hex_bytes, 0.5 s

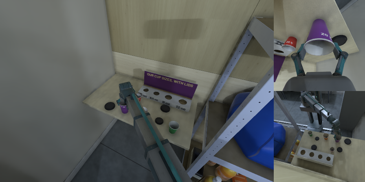R -102 684 662, -13 93 35, -93 1 -37, 78. Camera 783, 0 65 76, 100 0 0

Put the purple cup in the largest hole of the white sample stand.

7C15CB5DF83F80289632C
